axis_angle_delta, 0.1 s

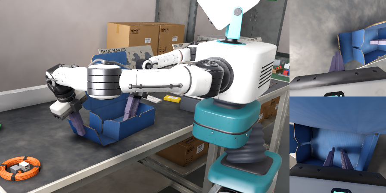R 473 30 820, 2 36 -93, -4 -93 -36, 25. L 485 309 856, -1 -41 -91, -4 -91 41, 0. Base. Camera -281 1076 1350, 52 -80 -30, -83 -56 7

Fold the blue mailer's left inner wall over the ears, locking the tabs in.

right position: -0.1 -0.1 -1.6; rotation: -0.21 0.98 0.00 0.3; gripper: 2.6
left position: -0.1 -1.8 -0.5; rotation: -1.00 0.08 0.00 3.5; gripper: 0.0
base: 0.0 0.0 0.0
